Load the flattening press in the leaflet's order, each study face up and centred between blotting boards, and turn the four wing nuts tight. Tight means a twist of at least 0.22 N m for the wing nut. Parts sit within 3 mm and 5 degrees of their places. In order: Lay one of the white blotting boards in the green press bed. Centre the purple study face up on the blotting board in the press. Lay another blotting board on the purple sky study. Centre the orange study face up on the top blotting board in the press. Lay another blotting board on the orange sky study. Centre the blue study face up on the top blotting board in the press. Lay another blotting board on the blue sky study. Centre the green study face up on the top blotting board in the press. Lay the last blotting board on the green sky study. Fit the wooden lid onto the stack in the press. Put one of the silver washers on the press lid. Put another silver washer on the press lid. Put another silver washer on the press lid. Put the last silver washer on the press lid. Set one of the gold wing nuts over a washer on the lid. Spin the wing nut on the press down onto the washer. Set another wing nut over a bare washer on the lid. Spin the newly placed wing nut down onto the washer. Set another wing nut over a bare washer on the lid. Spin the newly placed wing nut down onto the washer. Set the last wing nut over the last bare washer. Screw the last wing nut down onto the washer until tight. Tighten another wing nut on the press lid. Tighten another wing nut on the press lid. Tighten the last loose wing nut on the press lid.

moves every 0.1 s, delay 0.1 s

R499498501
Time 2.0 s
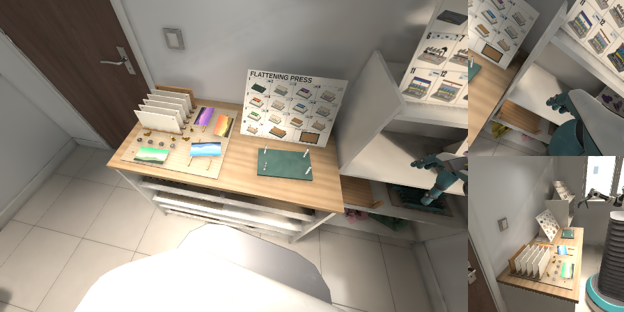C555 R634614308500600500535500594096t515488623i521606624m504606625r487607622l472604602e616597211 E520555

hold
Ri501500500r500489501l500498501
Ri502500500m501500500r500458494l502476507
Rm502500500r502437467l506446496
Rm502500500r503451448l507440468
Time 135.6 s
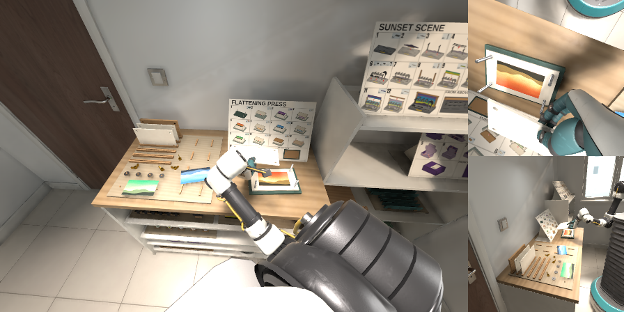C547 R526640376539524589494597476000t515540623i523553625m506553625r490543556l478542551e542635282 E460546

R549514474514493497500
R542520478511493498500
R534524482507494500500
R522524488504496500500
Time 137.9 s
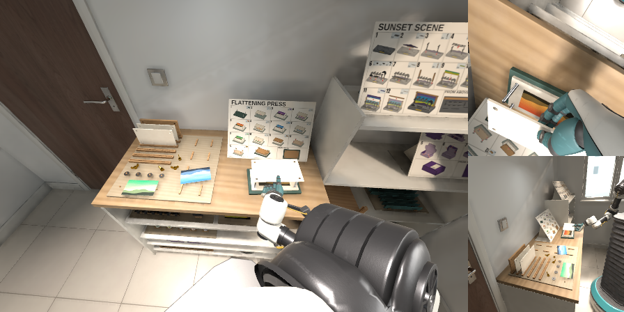C547 R551655364526501597500600499000t515540623i523553625m506553625r490543556l478542551e586621260 E460546

R499501506498499500500
R499501505498500500500
R498501504
R498500502499500500500
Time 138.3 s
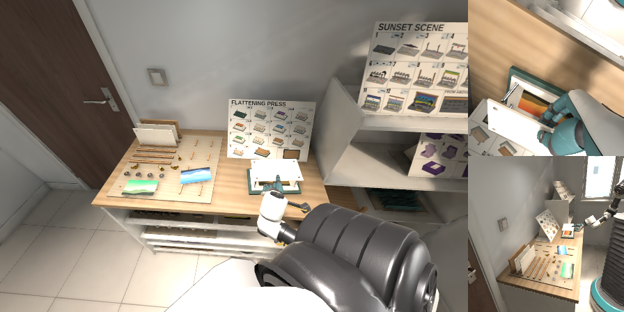C547 R551656365525503597500600497000t515540623i523553625m506553625r490543556l478542551e586620263 E460546

hold
hold
R499499500
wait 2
R499501500
R499504500500500501500
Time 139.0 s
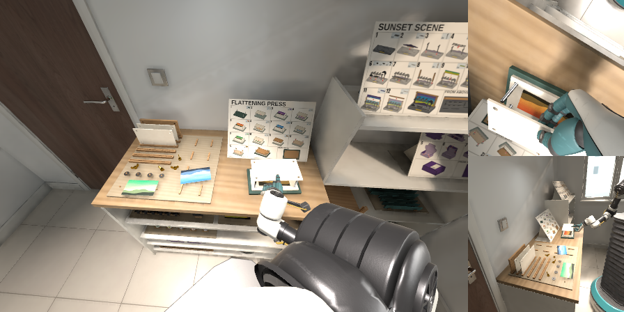C547 R551656366525504597499600496000t515540623i523553625m506553625r490543556l478542551e586620264 E460546

R498507500
R498508500
R498508500
R498508500
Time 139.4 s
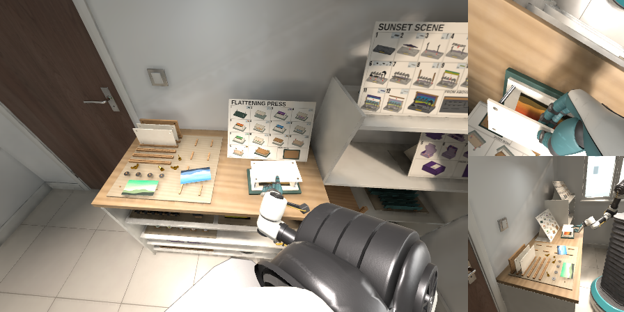C547 R551658366525504597498600496000t515540623i523553625m506553625r490543556l478542551e585621263 E460546

R499507500
R499504500
hold
hold
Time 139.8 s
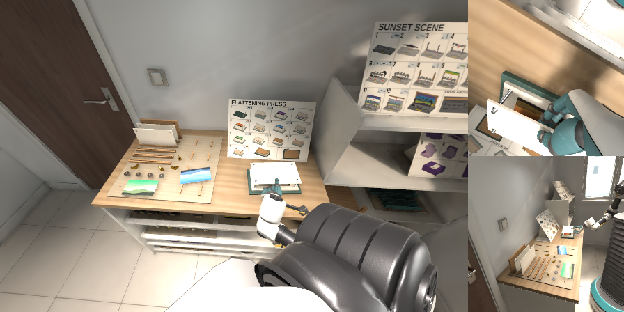C547 R551662366525504597498600496000t515540623i523553625m506553625r490543556l478542551e583622262 E460546

hold
R499499501496500500500
R499501501492500499500t502520492i498489495m499490494
R498501501487500499500t501507498i499496499m500496499
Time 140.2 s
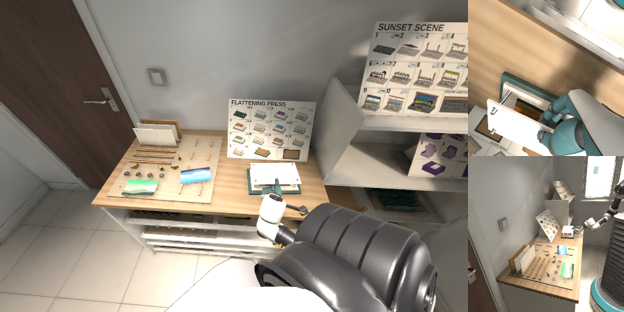C547 R551662366525506597498600494000t515540623i523553625m506553625r490543556l478542551e584622262 E460546

R498502501484500499500t500499500i500501500m500501500
R499501502482500498500t500497500i500504500m500503500
R499501502481500498500t500496500i500505500m500505500
R498500501480500499500
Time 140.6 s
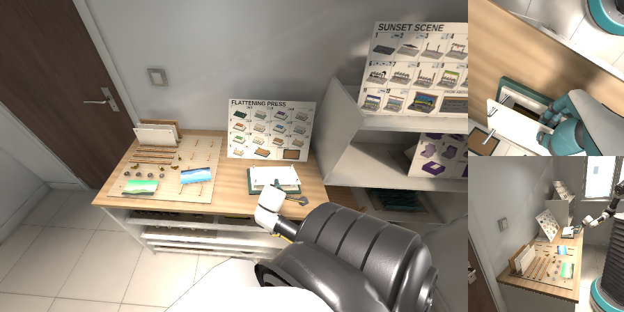C547 R551664366525525593500597474002t515537624i523555625m506555625r490543556l478542551e585621269 E460546

R498500500480500499500t500499500m500503500
R499501497484500499500
R499501494489500500500
R499502491494501500500m500504501
